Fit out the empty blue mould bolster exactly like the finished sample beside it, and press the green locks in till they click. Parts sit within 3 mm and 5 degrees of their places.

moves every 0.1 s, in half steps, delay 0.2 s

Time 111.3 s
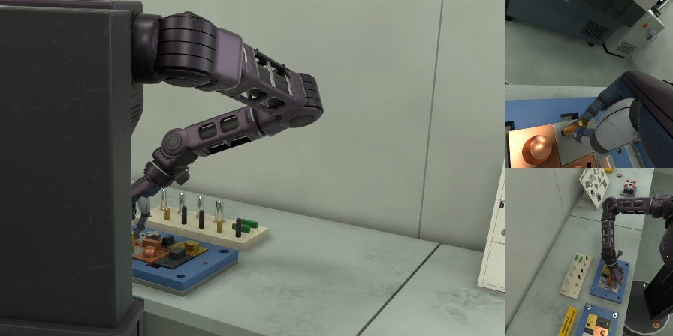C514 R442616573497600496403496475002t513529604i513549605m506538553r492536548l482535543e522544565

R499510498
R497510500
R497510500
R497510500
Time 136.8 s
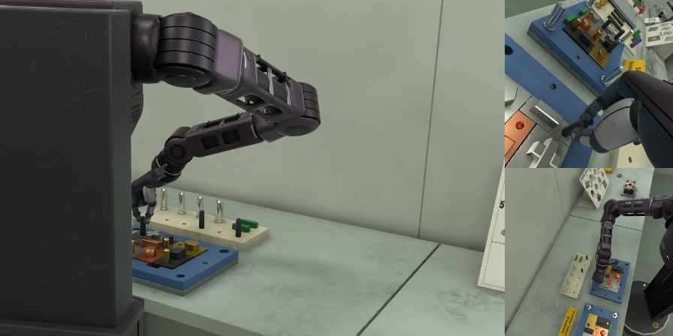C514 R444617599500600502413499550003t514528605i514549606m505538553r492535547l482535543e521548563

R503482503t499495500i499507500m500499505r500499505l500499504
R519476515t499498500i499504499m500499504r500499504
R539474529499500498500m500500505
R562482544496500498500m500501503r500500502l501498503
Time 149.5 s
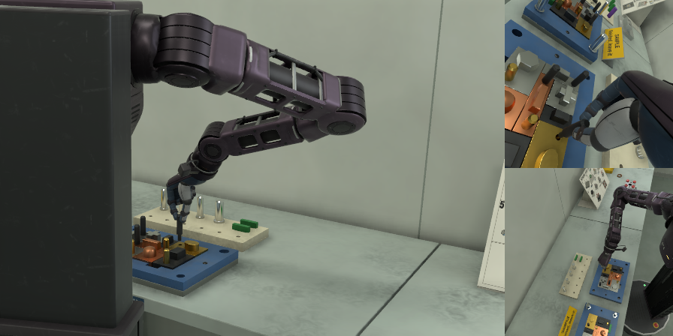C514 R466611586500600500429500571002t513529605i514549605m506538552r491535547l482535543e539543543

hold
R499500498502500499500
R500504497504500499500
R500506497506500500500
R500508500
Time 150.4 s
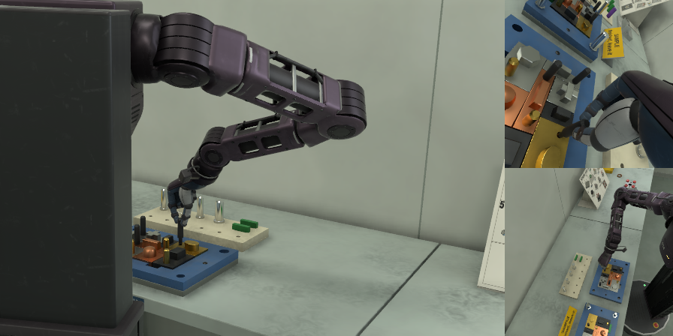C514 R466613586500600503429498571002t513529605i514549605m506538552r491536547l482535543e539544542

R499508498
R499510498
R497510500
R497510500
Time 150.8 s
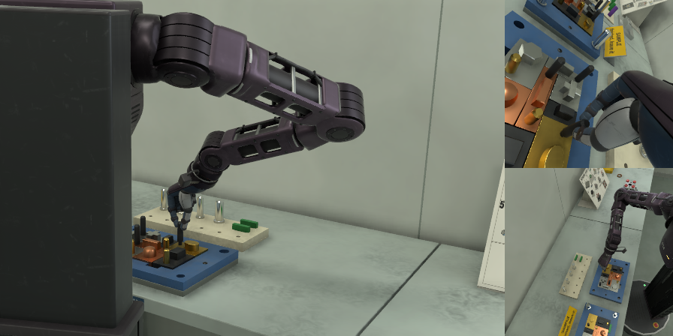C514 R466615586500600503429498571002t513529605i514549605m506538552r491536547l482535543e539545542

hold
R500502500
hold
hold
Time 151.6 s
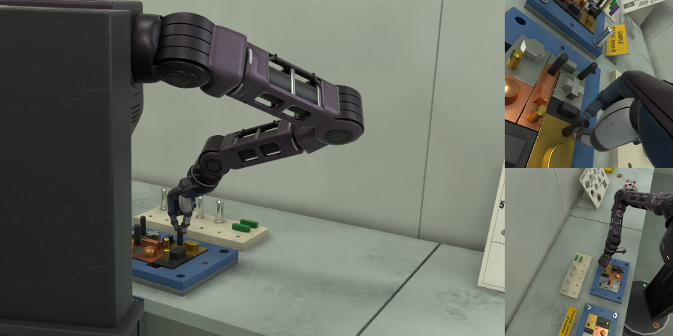C514 R466617586500600503429498571002t513529605i514549605m506538552r491536547l482535543e538547542

Rt500496499i500504499
R498492501t500491500i500509499m500499502r500500501l500500501
R497482503t500492500i499508500m500499506r500499504l500499503
R495468512500502500500t500495500i499505500m499499507r500499503
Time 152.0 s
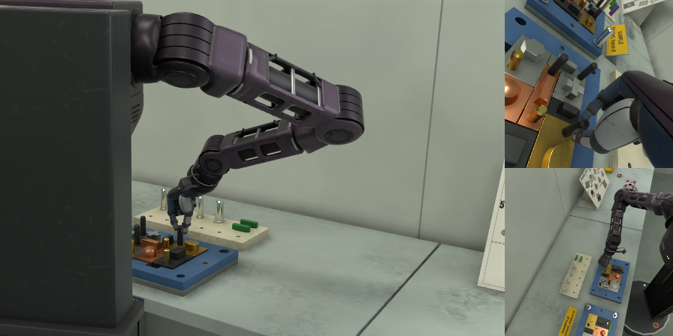C514 R466617586500600503429498571006t513526604i514552605m506538552r491536547l482535543e538547542

R488456532497508500500i499501500r500499505l501498504
R480456562496514498500m500500504r500499504
R474470595496520498500m500500502r500499504l500500502e463486567
R470486614497524500500m500500502r500500502l500500501e448496575
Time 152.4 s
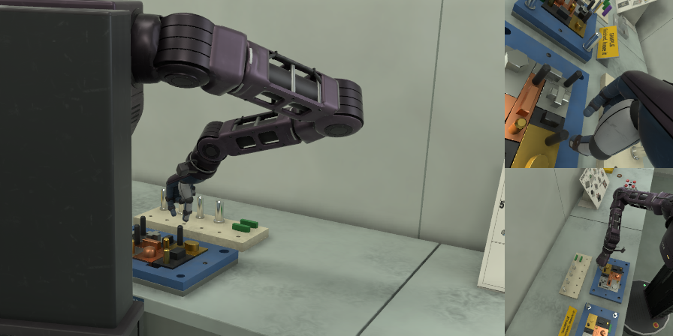C514 R465609591500600502432499573015t513520604i513559605m505536559r492534552l482533547e538544544

R468496624500528500500l500500502e437504574
R466502625500528500500
R466504628500528500500m500501501
R468504627503528500500
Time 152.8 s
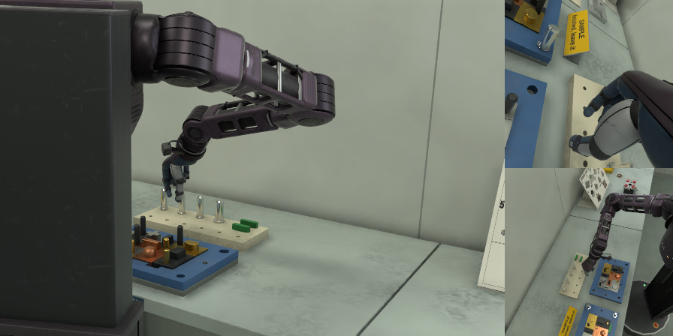C514 R459607615500600499447501584015t513520604i513559605m505536562r492534555l482533549e528543559

R466506625503528500500
R468512616503526500500
R474524600502522499500
R481534572503518497500
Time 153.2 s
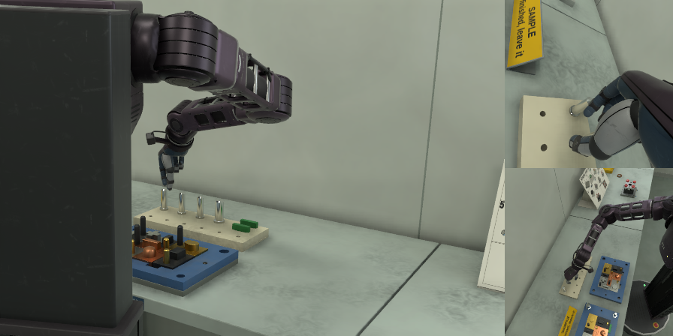C514 R452608642499600499464501593016t513520604i513559605m505537562r492534555l482533550e509545573

R489538536
R496534511
R501524502
R500514500
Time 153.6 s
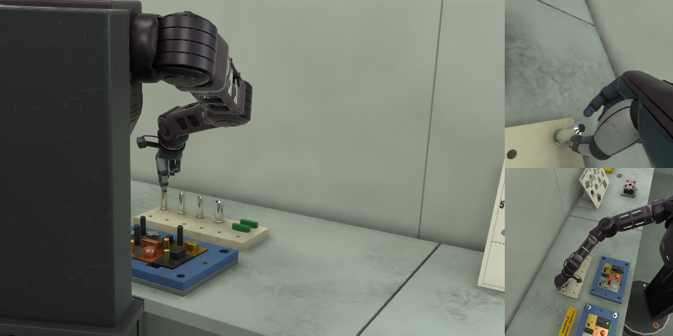C514 R448615655500600499474501596016t513520604i513559605m505537562r492534555l482533550e490548579

hold
hold
hold
R500500497500502500500
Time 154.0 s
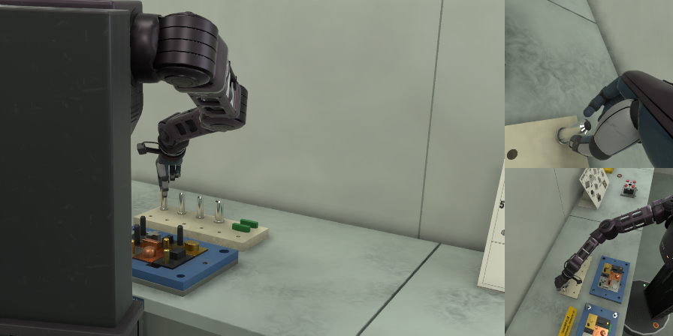C514 R448617655500600500474500596016t513520604i513559605m505537562r492534555l482533550e487550578

hold
R499498498500500500500
hold
hold
R497500497t500505500i500495500
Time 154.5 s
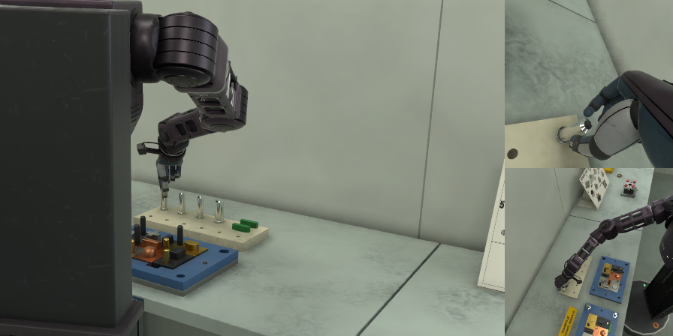C514 R449618655500600500474500597016t513520604i513559605m505537562r492534555l482533550e487550578

hold
Rt500505500i500495500
Rt500504500i500495500
Rt500504500i500495500
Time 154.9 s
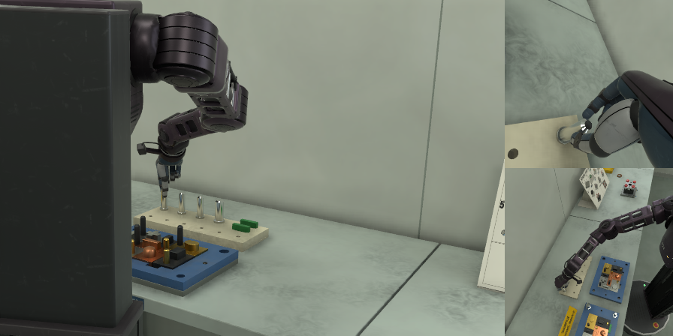C514 R449618655500600500474500597010t513524604i513555605m505537562r492534555l482533550e488550578

Rt500504500i501494500
Rt500501499i500498499
Rt500506498i501494498m500500499l500500499
Rt501511496i502490496m500500497r500500497l501500498
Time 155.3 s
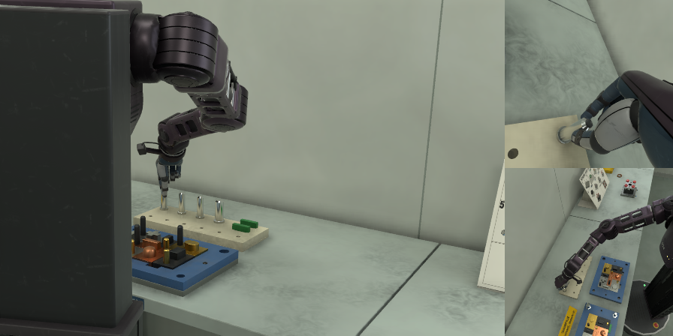C514 R449618655500600500474500597006t513526605i513551606m505537562r492534555l482533550e488550578

Rt501512497
Rm500500497l501500498
R499496498m500500497r500500498l500500498
R499490498r500500498
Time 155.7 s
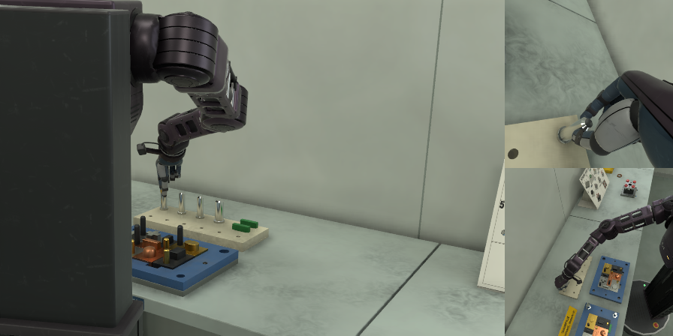C514 R448618655500600500474500597004t513527604i514550605m505537560r492534553l483533548e487550578

R499484498t501510497m500500497r500500498l500500498e510486505
R499480498
R496472495m500500498r500500498l500501498
R492454485500496500500m500500498r500500498
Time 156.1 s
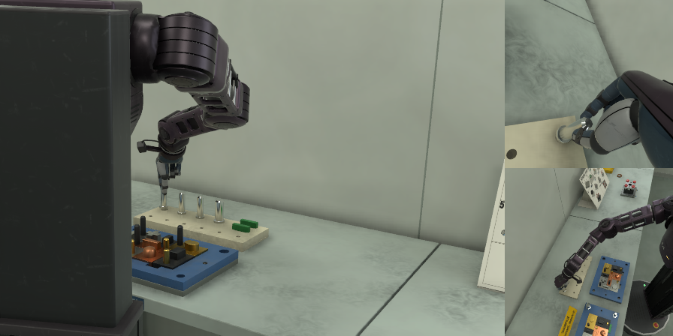C514 R449616655500600500474500597004t513527604i514550605m505537556r492534551l482533546e489549579

R488438471500490500500
R476444439500476500500
R464458407500464500500m500501498r500501499l500501499
R455480385499456498500e559486480
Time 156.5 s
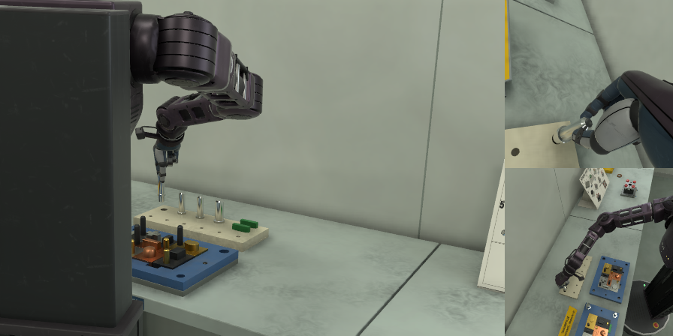C514 R447606651500600501469500595004t513527604i514550605m505537554r492534549l482534544e495545579

R451496378497454500500e547492480
R450504376497452500500e534504481
R450506376497452500500t502510497r500501499l500500499e525508483
R450506376497452500500e516506488
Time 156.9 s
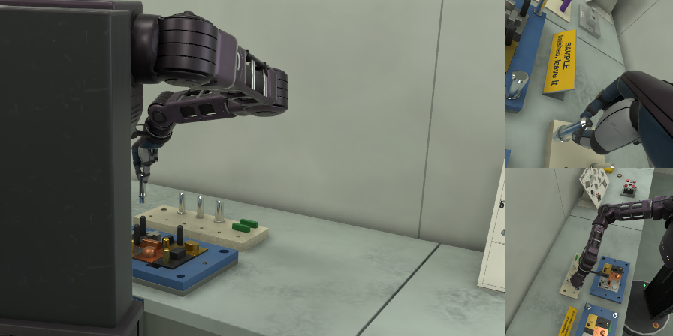C514 R438602627500600501441499581005t513527604i514550605m505538552r492535548l482535543e507542575

R450506376498452501500e508506493
R450506376498452501500e500508497
R451508378499454498500e490512501
R455510391499458498500e484512503
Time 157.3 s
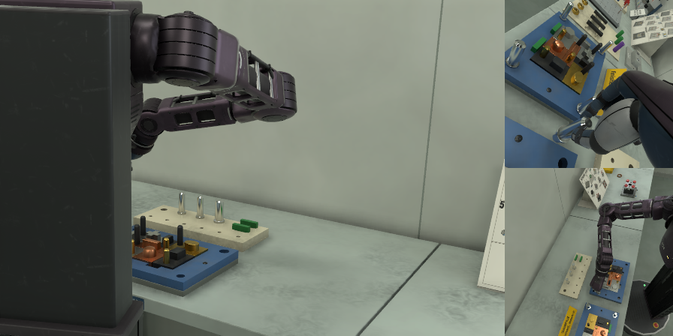C514 R428604602500600501418499557005t514527604i514550605m505538552r492535547l481535543e511544572

R462514408497464500500e481516503
R473518433498474501500e483516502
R482520458500484500500
R490516480500490500500
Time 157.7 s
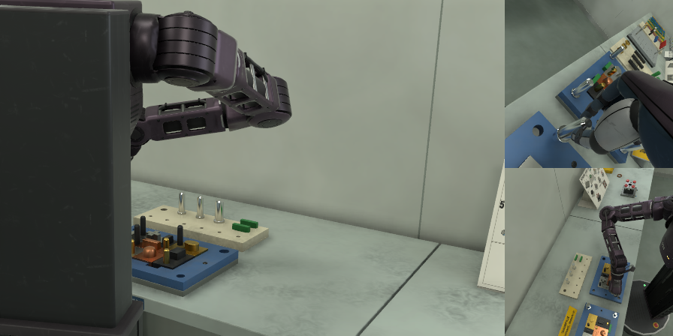C514 R420606581500600500405500531005t514527604i514550605m505538552r492535547l481535543e508547573

R495512491
R497508497
hold
hold
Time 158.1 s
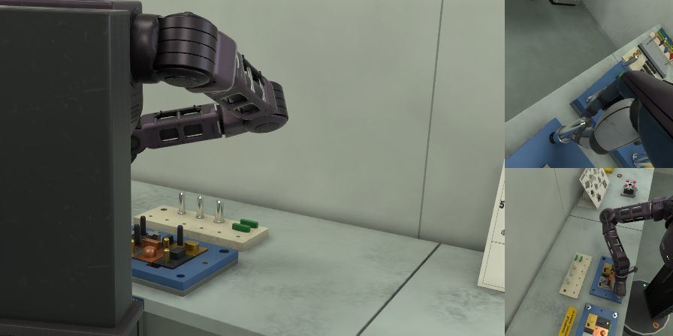C514 R419609577500600500403500526005t514527604i514550605m505538552r492535547l481535543e506549573

hold
R498500501
R498502501498500501500
R500506500498500504500
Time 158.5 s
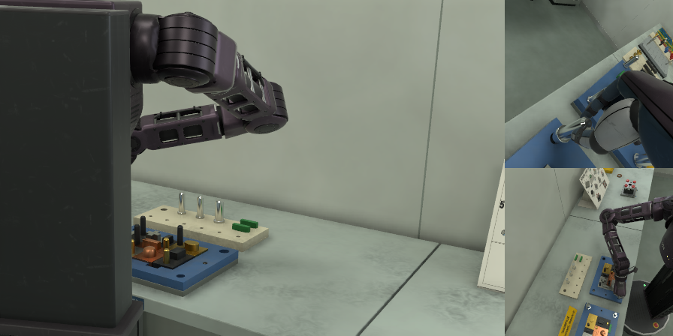C514 R419610577500600500403500526005t514527604i514550605m505538552r492535547l481535543e506549572

R500508500
R499506498
R497508500
R497510500
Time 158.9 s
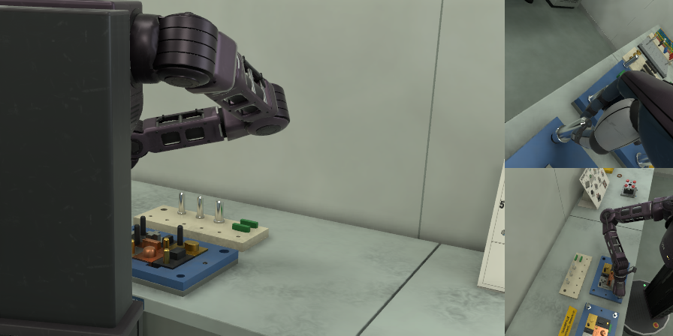C514 R419611577498600499403498526005t514527604i514550605m505538552r492535547l481535543e507550572

R499510498
R499510498
R497510500
R496510498
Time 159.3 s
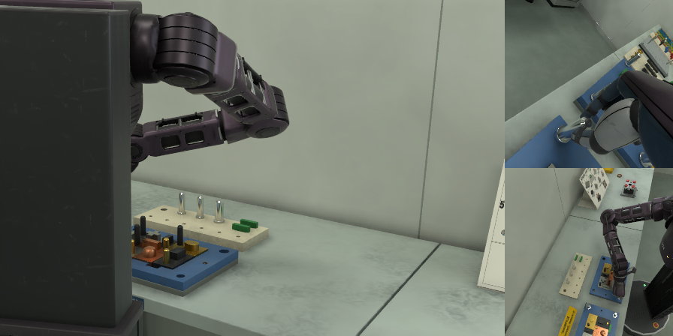C514 R419613577498600499403498526005t514527604i514550605m505538552r492535547l481535543e507551571

R497510497
R499506498
hold
hold
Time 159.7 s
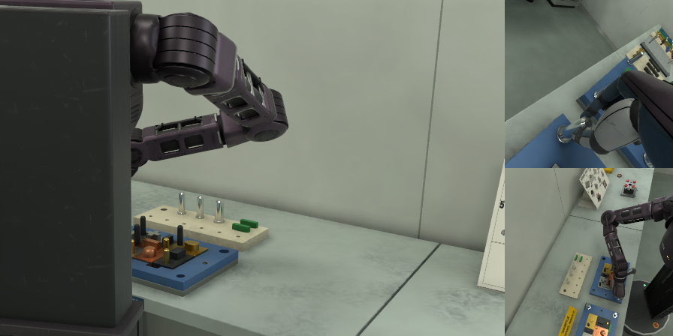C514 R419615577498600499403498526005t514527604i514550605m505538552r492535547l481535543e506553571

Rt501508498i500493498r500501500
Rt500503499i500498499r500501500
Rt500499500i500501500r500499500
R497496500t500497500i500503500r500499500
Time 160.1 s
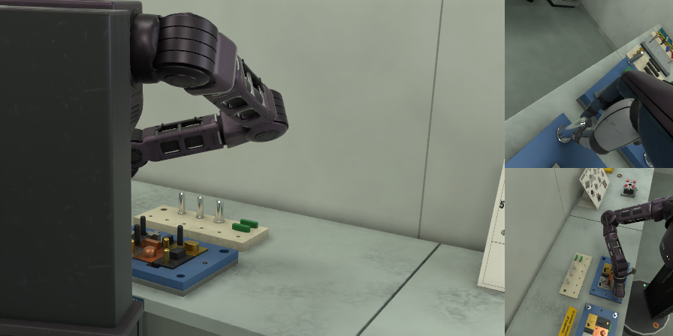C514 R419616577498600499403498526005t514527604i513551605m505538552r492536547l481535543e506553571

R498488501t500495500i500504500
R503476503t500494500i500507500m500499504r500499503l500499503
R513464518499502496500t499496500i499505500m500498506
R529458536499506493500m500499507r500499506l501499505
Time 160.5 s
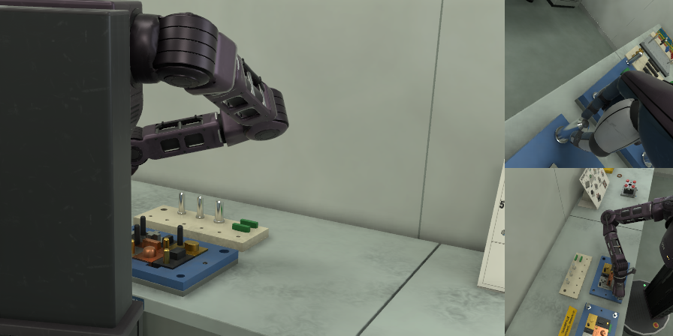C514 R419614577498600499403498526011t514523605i513555605m505538553r492535547l481535543e506552571

R548466561499508487500m500500505l501499502
R564480579497510484500m500500504l500500501
R572492591494510484500m500500502r500500502l500500501
R576498596495512486500
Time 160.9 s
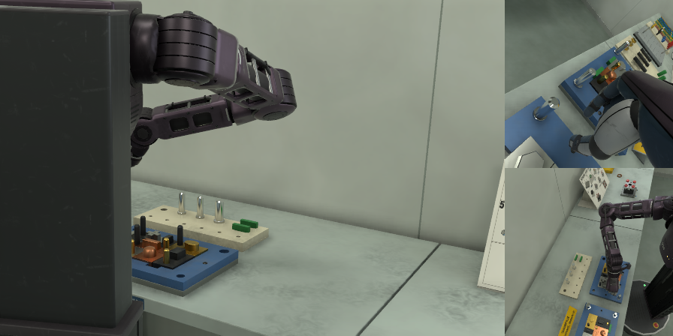C514 R427607587504600499405505530015t513520604i513559605m505537560r492534553l482533547e510543573

R580502597496512490500m500500501r500500502l500499503
R582504596499512496500
R582508596501512502500
R582508596505512506500
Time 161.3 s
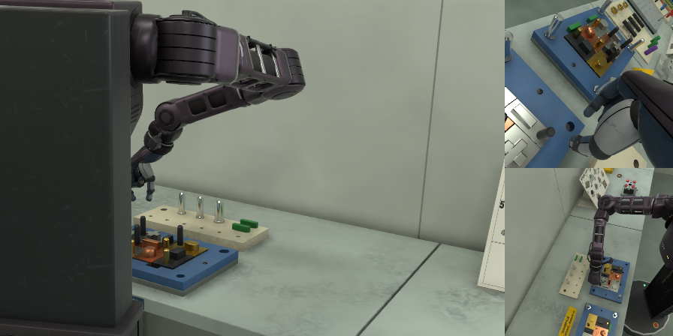C514 R444606607512599494408514538015t513520605i513559605m506536562r492534555l482533549e514533574

R582512593506510510500
R580514592508510512500
R571520581508510512500
R557526567508508509500
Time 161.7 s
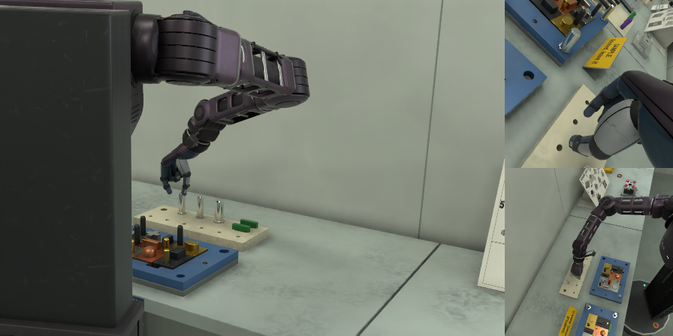C514 R462609628506600496411507545015t513520605i513559605m506536562r492534556l482532550e516537572

R534532542504506505500
R512532516503502500500
R500526503
R499516498502500499500
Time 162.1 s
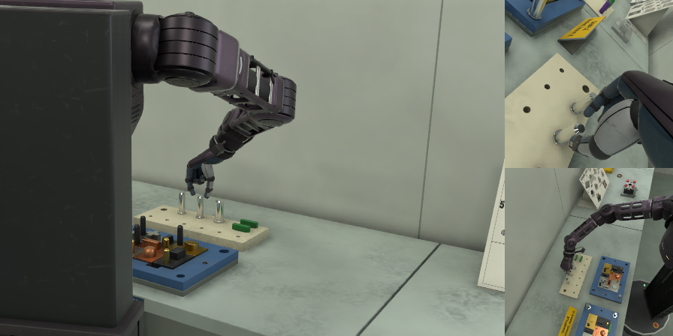C514 R472614641500600499414500550015t513520605i513559605m506536562r492534556l482532550e511545572

hold
hold
hold
hold
hold
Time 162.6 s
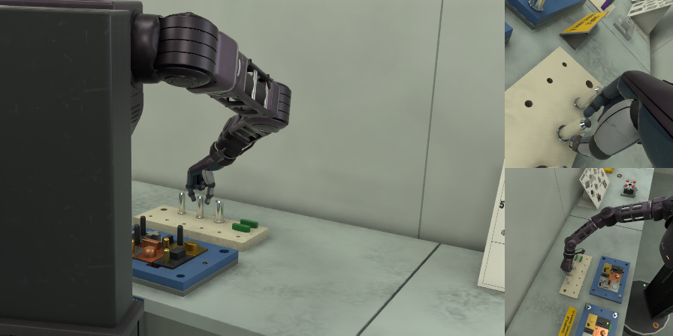C514 R472617641500600500414500550015t513520605i513559605m506536562r492534556l482532550e508548572

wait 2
Rt500505500i500495500
R496498498
Rt500505500i500494500
Rt500504500i501494500
Rt500504500i501494500
Rt499500500i501494500
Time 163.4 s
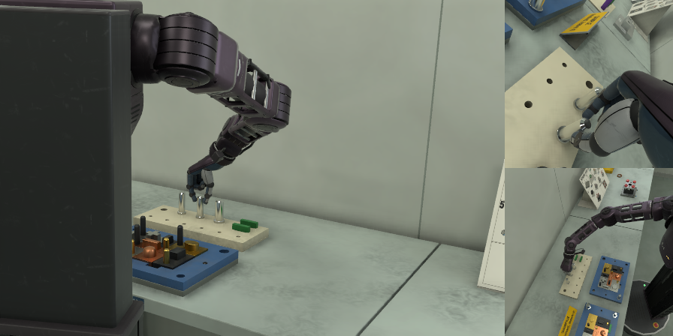C514 R472617641500600500414500550008t513524605i513554606m506536562r492534556l482532550e508548572

Rt500504499i500496499r500500499
R499500498t501510497i501493497m500500498r500500498l501501498
Rt501513496i501490496m500500497r500500497
hold
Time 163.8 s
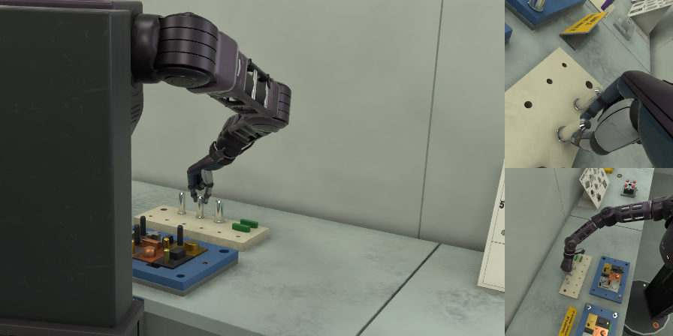C514 R472617641500600500414500550006t513524605i513550606m506536562r492534556l482532550e508548572

Rt501512497i502489497m500500497r500500498l500500498
R497496497i502489496r500500498
R497492497m500500497r500500498l500500498
R499486498e507486505
